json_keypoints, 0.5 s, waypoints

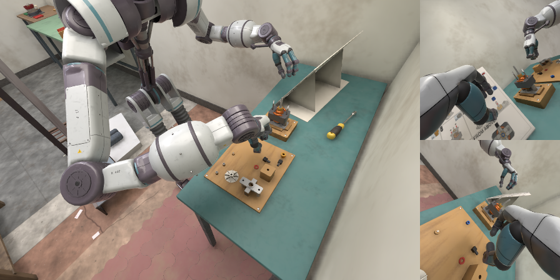R 603 -26 922, 26 11 -96, -20 98 6, 8, tips 24 37 132, 27 77 133, 9 54 91. L 498 394 958, 53 -31 -79, -67 41 -61, 40, tips 21 -28 153, 30 -89 155, 6 -89 154. Base. Camera 802 -479 1524, -48 45 -76, 78 62 -12
{"right": {"points": [572.4, -38.4, 1037.3, 605.9, -39.3, 921.2, 600.4, -11.8, 922.8], "thumb": [24.4, 37.0, 131.8], "index": [26.7, 76.6, 133.2], "middle": [8.7, 54.5, 91.1]}, "left": {"points": [434.6, 431.0, 1053.1, 477.7, 406.1, 939.8, 518.4, 381.1, 977.0], "thumb": [21.5, -27.8, 153.2], "index": [29.6, -88.5, 154.7], "middle": [6.0, -88.8, 154.3]}, "base": [0.0, 0.0, 0.000]}

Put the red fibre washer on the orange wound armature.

{"right": {"points": [612.3, -71.8, 965.3, 614.9, -79.7, 844.4, 606.3, -47.6, 846.7], "thumb": [24.5, 34.6, 133.4], "index": [25.9, 82.0, 134.7], "middle": [8.1, 54.4, 92.8]}, "left": {"points": [434.7, 431.0, 1052.9, 477.7, 406.1, 939.5, 518.7, 381.0, 976.9], "thumb": [21.6, -27.4, 153.3], "index": [29.6, -88.4, 154.3], "middle": [5.5, -88.7, 154.4]}}
